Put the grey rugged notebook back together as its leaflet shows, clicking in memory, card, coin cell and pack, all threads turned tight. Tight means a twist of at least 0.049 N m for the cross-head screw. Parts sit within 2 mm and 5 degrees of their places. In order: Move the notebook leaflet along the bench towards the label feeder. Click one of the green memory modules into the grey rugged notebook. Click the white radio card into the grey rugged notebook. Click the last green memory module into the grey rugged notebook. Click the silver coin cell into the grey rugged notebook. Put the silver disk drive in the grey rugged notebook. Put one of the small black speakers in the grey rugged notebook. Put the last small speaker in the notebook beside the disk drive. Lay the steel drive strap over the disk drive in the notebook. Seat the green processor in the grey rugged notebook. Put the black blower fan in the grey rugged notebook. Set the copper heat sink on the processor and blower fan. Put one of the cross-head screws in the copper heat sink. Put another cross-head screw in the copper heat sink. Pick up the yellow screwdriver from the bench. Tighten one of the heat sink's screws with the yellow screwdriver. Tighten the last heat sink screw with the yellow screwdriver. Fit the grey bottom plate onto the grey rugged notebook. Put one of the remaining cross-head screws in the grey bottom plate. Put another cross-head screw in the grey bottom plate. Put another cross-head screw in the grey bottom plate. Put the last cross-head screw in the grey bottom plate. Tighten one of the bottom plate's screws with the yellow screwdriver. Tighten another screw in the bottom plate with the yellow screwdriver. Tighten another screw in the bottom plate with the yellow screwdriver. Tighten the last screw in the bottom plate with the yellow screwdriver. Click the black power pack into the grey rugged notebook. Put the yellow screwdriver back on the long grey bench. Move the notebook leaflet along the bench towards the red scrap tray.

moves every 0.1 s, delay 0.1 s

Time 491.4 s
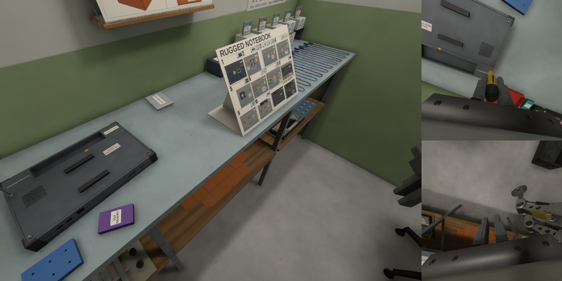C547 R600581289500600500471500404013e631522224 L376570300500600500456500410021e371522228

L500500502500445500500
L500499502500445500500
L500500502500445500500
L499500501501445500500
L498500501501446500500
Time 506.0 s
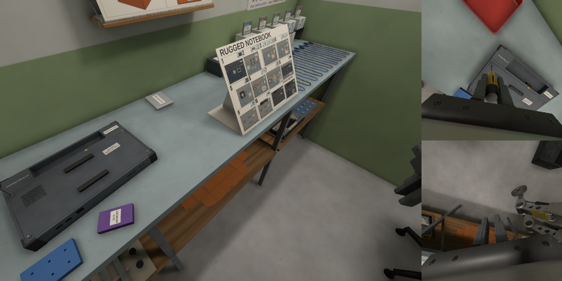C547 R600580289500600500471500404013e631522224 L375570300499600500537500593021e371520228

L501501500499554499500
L501501500499555499500
L501501500500555500500
L501501499500554500500
L501501499499554500500
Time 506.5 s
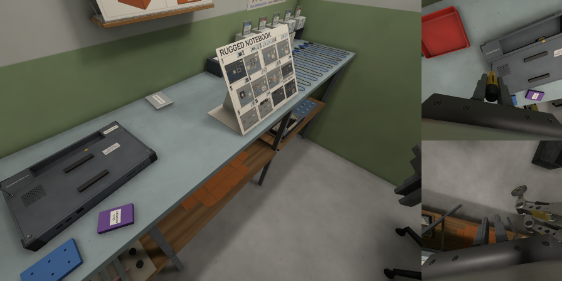C547 R600580289500600500471500404013e631522224 L375571301500600500596500528021e371520229

L501501499499555500500
L501501499499555500500
L501501499499555500500
L500501498499556500500
L500501498499556500500
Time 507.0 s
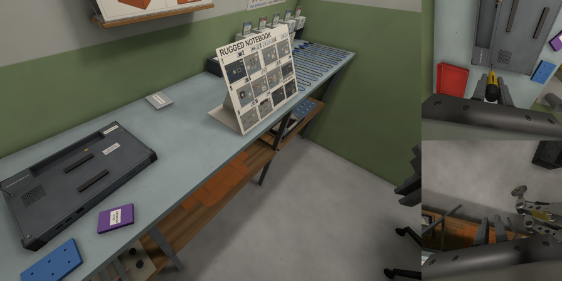C547 R600580289500600500471500404013e631522224 L376571301500600501568500427021e371520229

L500501498500556501500e499503499
L500501499500553501500
L500501499499534500500
L501501500499514500500
hold
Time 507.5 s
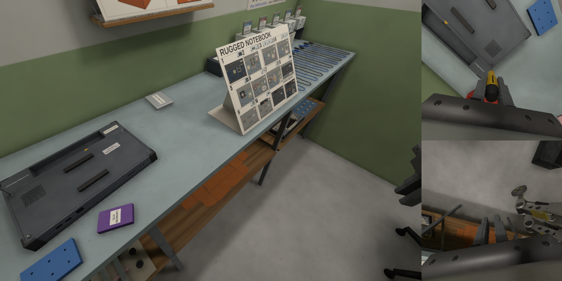C547 R600580289500600500471500404013e631522224 L376570300500600500488500401022e372520228

L501501500500502500500
hold
hold
L501501500500494500500
L501501500500487500500
L500500500500483500500
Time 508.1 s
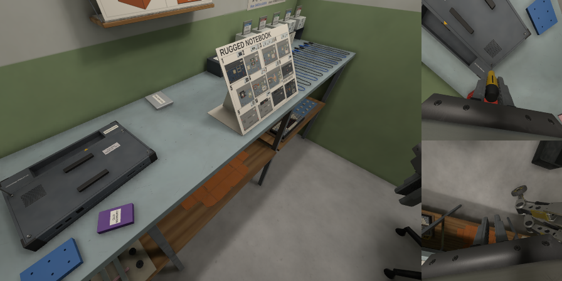C547 R600580289500600500471500404013e631522224 L376570300500600500491500400022e371520228

L500500500500483500500
L500497500500489500500
L501494500500495500500
L504488502500495500500
L508484505500489500500
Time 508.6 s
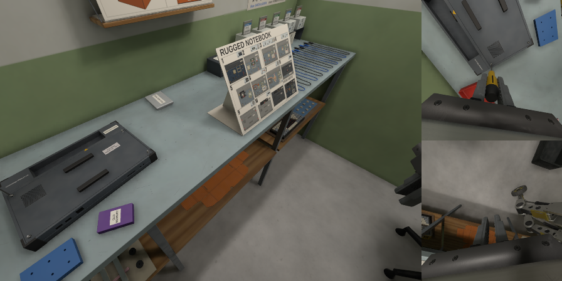C547 R600580289500600500471500404013e631522224 L376569300500600500511500401022e372520228

L518484509500477500500
L529488514500465500500
L536494517500455500500
L540498519500450500500
L542500519500448500500
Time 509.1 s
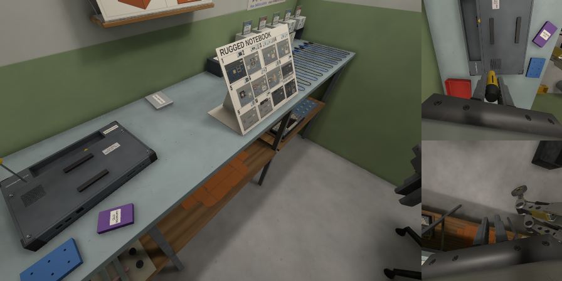C547 R600580289500600500471500404013e631522224 L388563306500600500557500418022e372528238

L542500520500447500500e510515537
L542500520500446500500e510504534
L542500520501447500500e511494533
L543500520501446500500e512490532
L543500520500445499500e513486531
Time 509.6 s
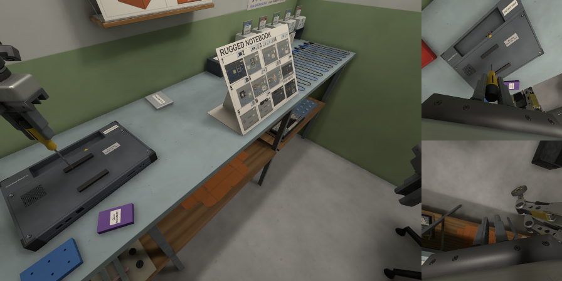C547 R600580289500600500471500404013e631522224 L413563317499600500599501511022e377533258

L543500520500444499500e516486532
L544500520500444500500e519487533
L544500520500444500500e524492535
L544499521500444500500e525490533
L541501520501447500500e526490530
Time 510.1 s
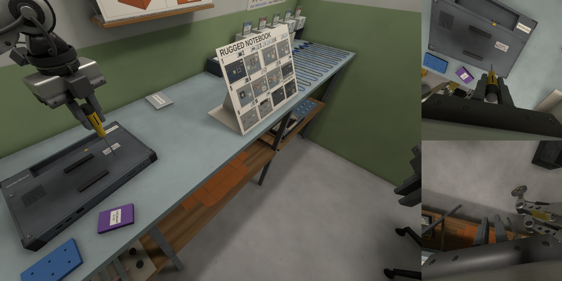C547 R600581289500600500471500404013e631522224 L436563328500600499542501591022e387527276

L538502518501452500500e526495526
L530506513500462499500e520501520
L519509509500475499500
L509509504500487500500
L503508501500495500500
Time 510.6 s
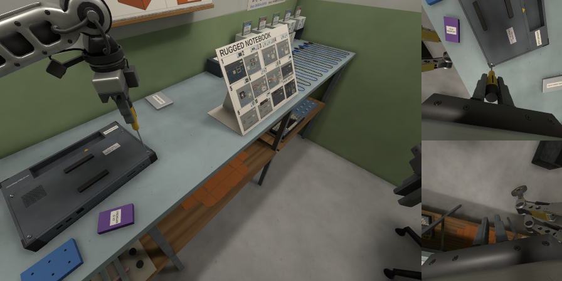C547 R600581289500600500471500404013e631522224 L452566336500600500474500597022e399525288

hold
hold
L500500500
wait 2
L500501500
L500502500
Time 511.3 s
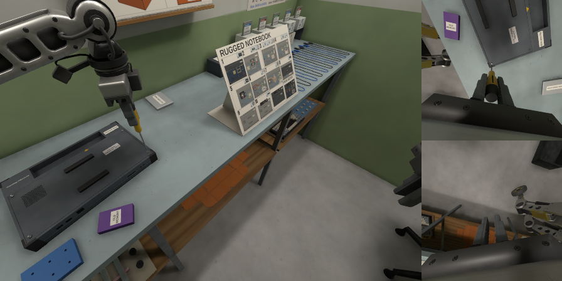C547 R600581289500600500471500404013e631522224 L452568336500600500472500596022e400526289

L500505501
L500506501
L500505500
L501504500
L500502500
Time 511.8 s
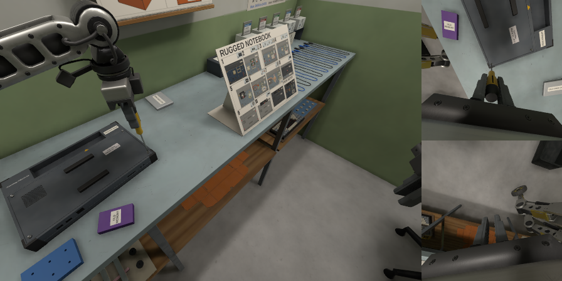C547 R600581289500600500471500404013e631522224 L452570336500600500472500596022e400527289

hold
hold
L500501500500523500500
L500501501500547500500
L500501501500557500500
L500501501500558500500
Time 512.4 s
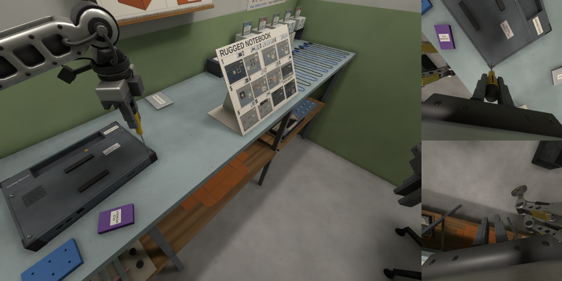C547 R600581289500600500471500404013e631522224 L452570336500600500506500600021e400527289

L501501501500559500500
L501501501500558500500
L501501501500558500500
L501501500500558500500
L501501500500558500500
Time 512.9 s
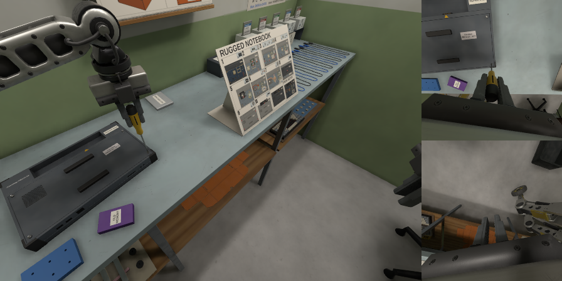C547 R600581289500600500471500404013e631522224 L453570337500600500585500552021e400528289

L501501500500558500500
L501501500500558500500
L501501500500558500500
L501501499500558500500
L501501499500558500500e499496500
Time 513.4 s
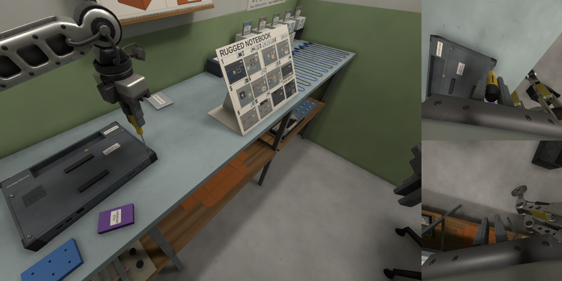C546 R600581289500600500471500404013e631522224 L453570337500600500580500440021e400528289

L501501499500559500500
L500501499500558500500
L500501499500558500500
L499501499500558500500
L499501499500558500500
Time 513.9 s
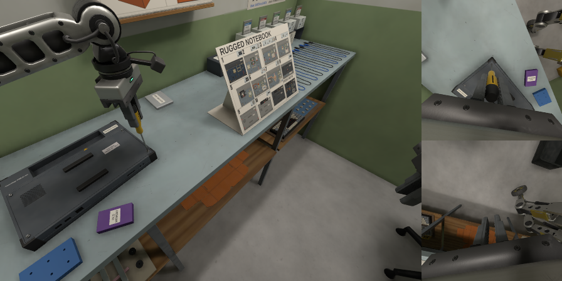C547 R600580289500600500471500404013e631522224 L454569336500600500496500400021e400526289

L499501499500558500500
L499501500500558500500
L499501500499558500500
L499501500500558500500
L499501500500558500500
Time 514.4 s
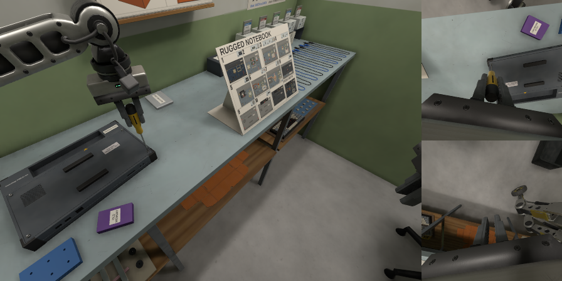C546 R600580289500600500471500404013e631522224 L453569336500600500410500457021e400526289

L498501500500558500500e500497500
L498501501500554500500
L499498501500534500500
L500496500500509500500
L501495500500480500500
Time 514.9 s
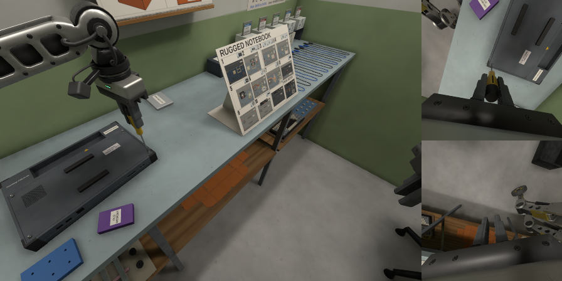C546 R600581289500600500471500404013e631522224 L453570336500600500417500556021e399526288

L501497500500457500500
L501499500500447500500
L501500500500446500500
L501500500500446500500
L501500500500445500500
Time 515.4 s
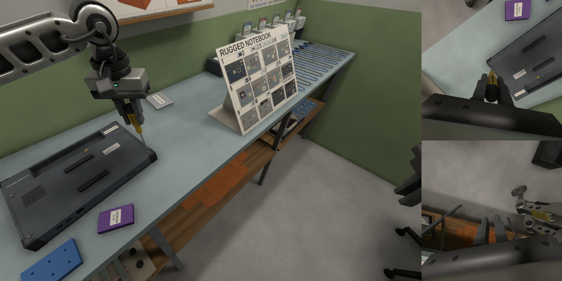C547 R600581289500600500471500404013e631522224 L453569335500600500401500489021e400526289

L501500501500445500500
L501500501500445500500e500496501
L501500501500445500500
L500499501500445500500
L500499501500446500500
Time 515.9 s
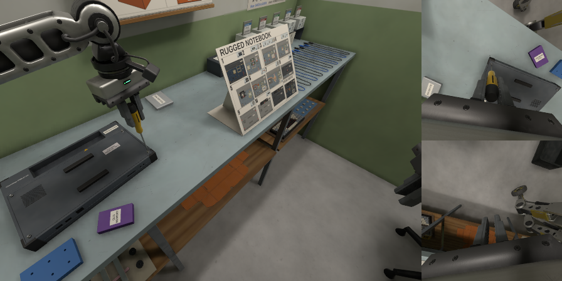C547 R600580289500600500471500404013e631522224 L454569336500600500458500409021e400525289

L500500501500446500500
L500500501500445500500
L500500501500445500500
L500500501500445500500
L499500501500446500500
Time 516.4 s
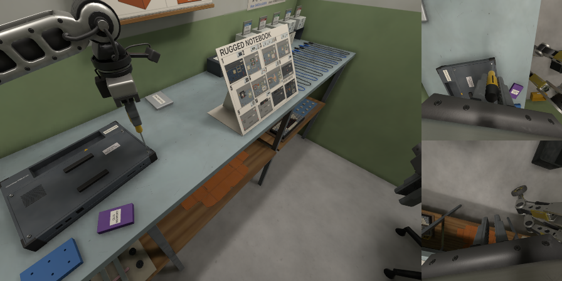C547 R600580289500600500471500404013e631522224 L454569336500600500555500416021e400526289

L499500500500446500500
L499500500500445500500
L499500500500445500500
L498500500500445500500
L498500500500445501500e498496499
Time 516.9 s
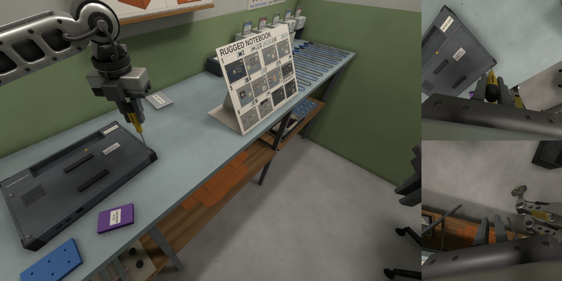C547 R600580289500600500471500404013e631522224 L453569337500600500600500502021e400526289

L499500500500445501500
L500499499500445500500
L500500498500449500500
L499500499500468500500
hold
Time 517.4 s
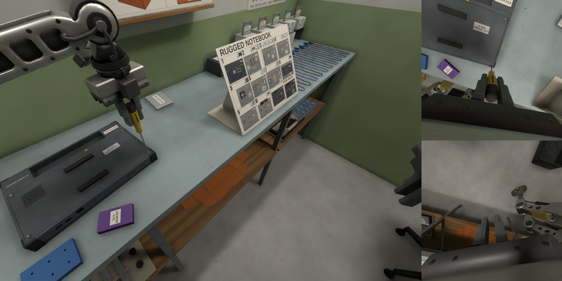C547 R600580289500600500471500404013e631522224 L453569336500600500552500585021e400526289

L500503500
L500506500500500500500
hold
L500501500
hold
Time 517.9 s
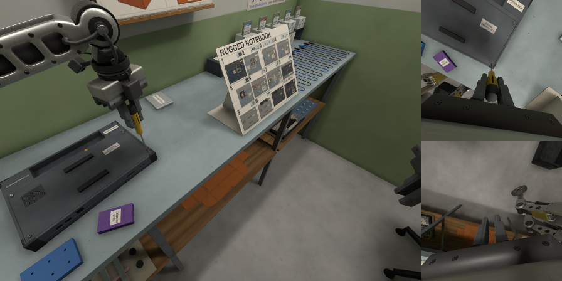C547 R600580289500600500471500404013e631522224 L452570336500600500543500590021e400526289

hold
L500501501500522500500
L501502501500545500500
L501502501500554500500
L501502501500555500500
L501502501500555500500
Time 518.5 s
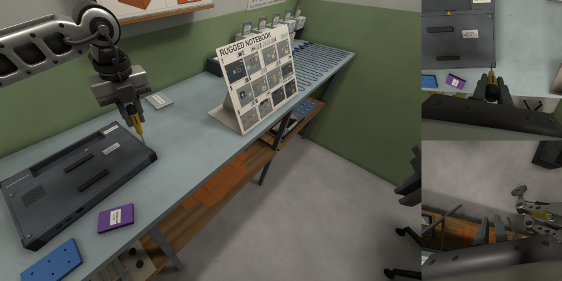C546 R600580289500600500471500404013e631522224 L453570337500600500587500549021e400526289

L501502500500555500500
L501502500500556500500
L501502500500556500500
L501502500500555500500
L501502499500555500500
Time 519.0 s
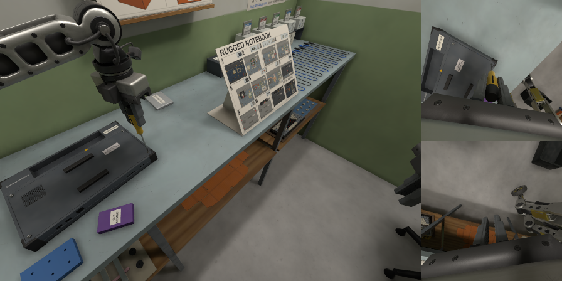C546 R600580289500600500471500404013e631522224 L453570337500600500592500460021e400527289

L501502499500555500500
L501502499500555500500e499496500
L500502499500556500500
L500502499500556500500
L500502499500555500500
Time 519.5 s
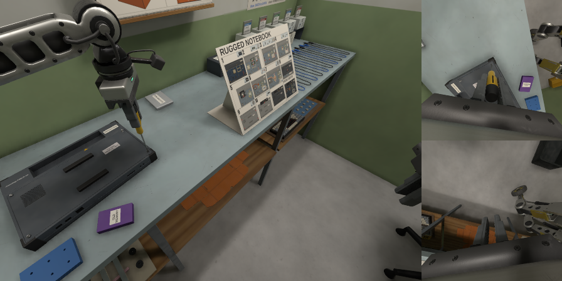C546 R600580289500600500471500404013e631522224 L454570336500600500504500400021e400525289

L500502499500555500500
L499502499500555500500
L499502499500555500500
L499502500500555500500
L499502500500555500500
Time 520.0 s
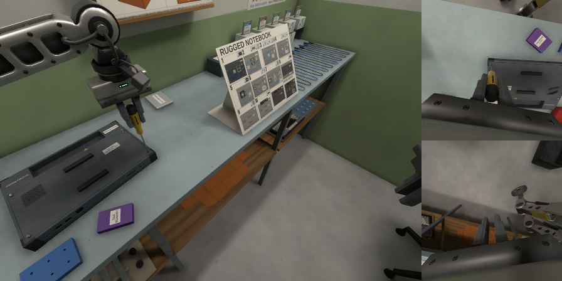C546 R600580289500600500471500404013e631522224 L453570336500600500417500444021e400526289

L499502500500555500500
L499502500500556500500
L499502500500556500500
L499501501500551500500
L499498501500532500500
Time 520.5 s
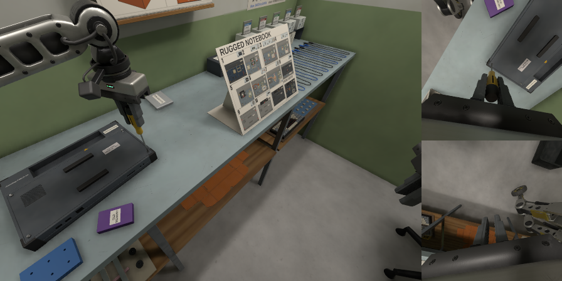C546 R600580289500600500471500404013e631522224 L453570336500600500409500541021e399526288

L500496500500509500500
L500496500500480500500e500494501
L501498500500457500500
L501499500500447500500
L501500499500446500500
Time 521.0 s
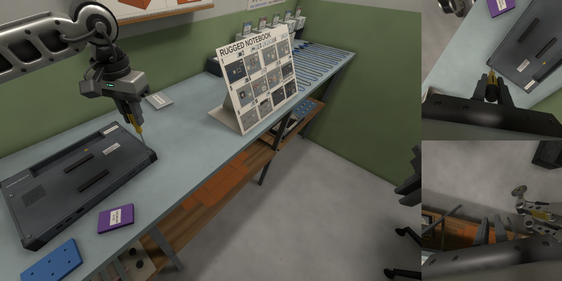C546 R600580289500600500471500404013e631522224 L453569336500600500404500528021e399525288

L501500500500446500500
L501500500500445500500
L501500501500445500500
L501500501500445500500
L501500501500445500500
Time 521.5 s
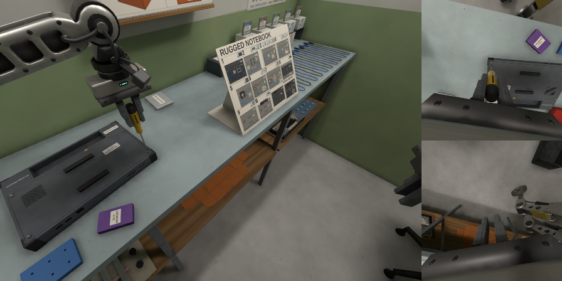C547 R600580289500600500471500404013e631522224 L453569336500600500432500426021e400526289

L501500501500446500500
L500500501500446500500
L500500501500445500500e500497501
L500500501500445500500
L500499501500445500500
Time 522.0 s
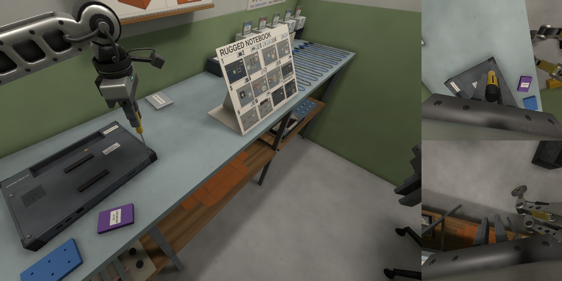C547 R600580289500600500471500404013e631522224 L454569336500600500527500404021e400526289

L499499501500445500500
L499500501500446500500
L499500500500446500500
L499500500500445500500
L499500500500445501500
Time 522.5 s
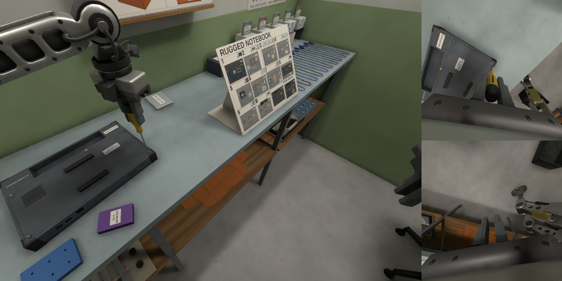C547 R600580289500600500471500404013e631522224 L453569337500600500596500472021e400526289

L499500500500445501500
L499500500500445500500e498498499
L499500499500445500500
L499500499500446500500
L500500499500449500500
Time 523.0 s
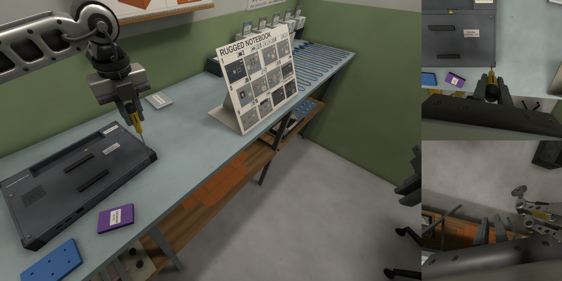C547 R600580289500600500471500404013e631522224 L453569336500600500574500567021e400525289

L500500499500468500500
L500500499500488500500
L500503500
L500505500
L500504500
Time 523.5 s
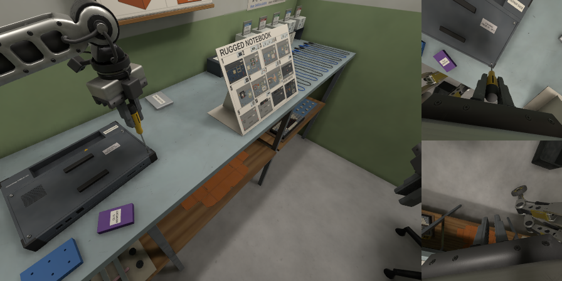C547 R600580289500600500471500404013e631522224 L453570336500600500543500590021e400526289

hold
hold
L500502501499523500500
L500502501499545500500
L500502501500554500500
L500502500500555500500
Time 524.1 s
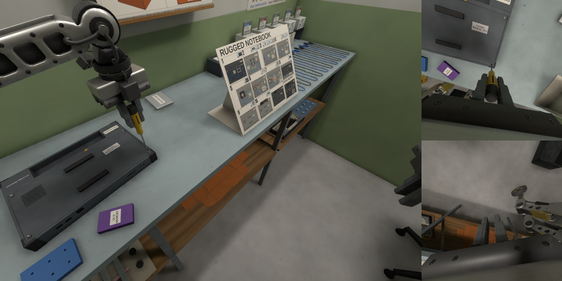C547 R600580289500600500471500404013e631522224 L453570337500600500569500573021e400526289

L501502500500556500500
L501502500500556500500e499496500
L501501500500556500500
L501501500500556500500
L501502500500555500500
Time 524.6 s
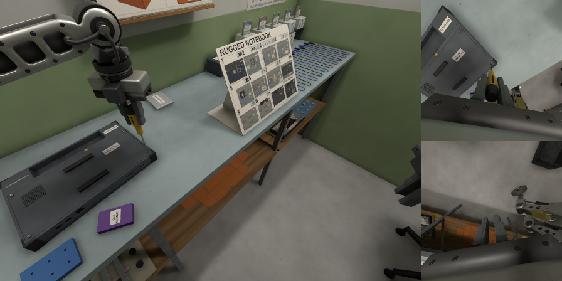C546 R600580289500600500471500404013e631522224 L453570337500600500598500479021e400525289

L501502500500555500500
L500502500500555500500
L500501499500555500500
L500502499500555500500
L500502499500555500500
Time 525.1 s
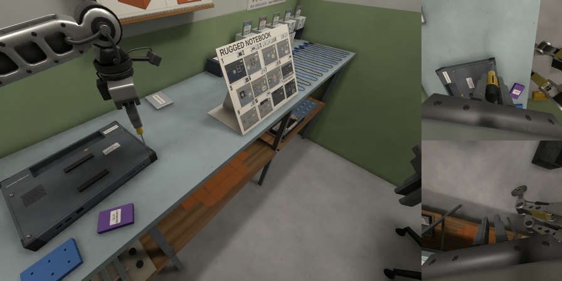C547 R600580289500600500471500404013e631522224 L453570336500600500534500406021e400526289

L500502499500555500500
L500502499500555500500
L499502500499555500500
L499502500499555500500
L499502500500555500500
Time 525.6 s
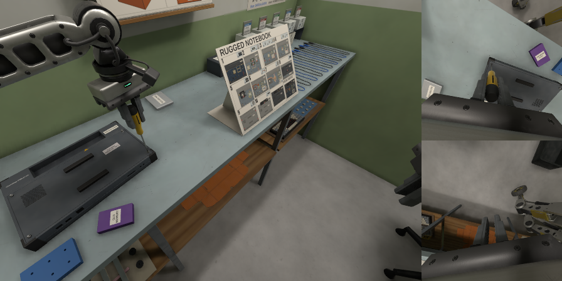C546 R600580289500600500471500404013e631522224 L453570336500600500437500422021e400526289

L499502499500555500500
L499502500500554500500e499496500
L499502500499554500500
L499502500499555500500
L499501500500551500500
